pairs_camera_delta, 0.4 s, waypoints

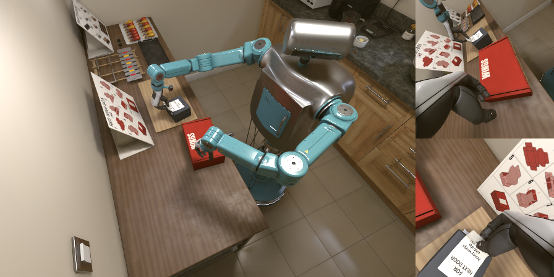R -231 -181 1210, 42 25 87, -71 69 14, 0, tips 15 40 124, 21 51 124, 4 51 125. L -4 82 987, 19 69 70, 67 43 -61, 30, tips 15 -24 125, 21 -69 125, 4 -69 125. Base. Camera 1897, -1 -56 -83

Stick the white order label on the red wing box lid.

R: position x=+28 y=-41 z=-29 rotation rx=+0.0 ry=+0.1 rz=-0.1 thumb thumb_x=+2 thumb_y=+16 thumb_z=-6 index index_x=+0 index_y=-10 index_z=-4 middle middle_x=+1 middle_y=-7 middle_z=-3 | L: position x=+0 y=+0 z=+0 grip=+1 thumb thumb_x=+0 thumb_y=+1 thumb_z=+0 index index_x=+0 index_y=+0 index_z=+0 middle middle_x=+0 middle_y=-1 middle_z=+0 | base forward=+0 left=+0 turn_left=+0.0
